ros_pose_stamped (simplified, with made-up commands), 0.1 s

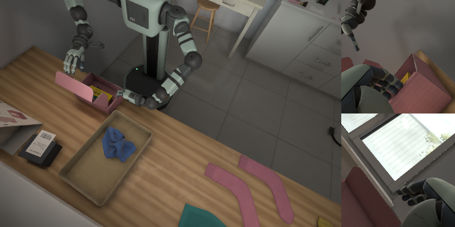R 611 -22 1009, 66 21 -72, 67 27 69, 81, tips 12 -9 104, 18 87 105, 3 88 105, -11 87 103. L 530 145 809, 4 -56 -83, -3 83 -56, 50, tips 12 -8 105, 17 -71 105, 4 -71 105, -11 -71 102. Base. Camera 920 528 1664, -45 -11 -89, -44 89 11
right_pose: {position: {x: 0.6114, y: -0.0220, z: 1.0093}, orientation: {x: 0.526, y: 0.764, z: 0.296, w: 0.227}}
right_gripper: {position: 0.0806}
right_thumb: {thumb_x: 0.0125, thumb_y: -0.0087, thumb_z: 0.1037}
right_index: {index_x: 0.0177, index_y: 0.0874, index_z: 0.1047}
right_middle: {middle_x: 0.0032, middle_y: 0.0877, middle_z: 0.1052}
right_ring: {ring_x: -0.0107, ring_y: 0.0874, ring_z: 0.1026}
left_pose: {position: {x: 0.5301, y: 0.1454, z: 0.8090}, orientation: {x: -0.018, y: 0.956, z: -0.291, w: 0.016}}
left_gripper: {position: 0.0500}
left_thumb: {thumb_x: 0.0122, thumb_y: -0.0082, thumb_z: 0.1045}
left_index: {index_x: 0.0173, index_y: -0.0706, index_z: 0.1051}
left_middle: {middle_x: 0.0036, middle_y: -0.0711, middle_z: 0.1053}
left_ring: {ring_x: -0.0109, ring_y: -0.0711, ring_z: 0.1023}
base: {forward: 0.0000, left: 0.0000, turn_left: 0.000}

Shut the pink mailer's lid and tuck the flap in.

right_pose: {position: {x: 0.6340, y: -0.0036, z: 0.9875}, orientation: {x: 0.524, y: 0.791, z: 0.239, w: 0.206}}
right_thumb: {thumb_x: 0.0126, thumb_y: -0.0085, thumb_z: 0.1038}
right_index: {index_x: 0.0176, index_y: 0.0879, index_z: 0.1047}
right_middle: {middle_x: 0.0033, middle_y: 0.0872, middle_z: 0.1048}
right_ring: {ring_x: -0.0106, ring_y: 0.0876, ring_z: 0.1026}
left_pose: {position: {x: 0.5289, y: 0.1453, z: 0.8018}, orientation: {x: -0.021, y: 0.959, z: -0.283, w: 0.010}}
left_gripper: {position: 0.0346}
left_thumb: {thumb_x: 0.0123, thumb_y: -0.0084, thumb_z: 0.1045}
left_index: {index_x: 0.0173, index_y: -0.0705, index_z: 0.1051}
left_middle: {middle_x: 0.0040, middle_y: -0.0613, middle_z: 0.1048}
left_ring: {ring_x: -0.0108, ring_y: -0.0713, ring_z: 0.1023}
base: {forward: 0.0002, left: -0.0001, turn_left: 0.000}
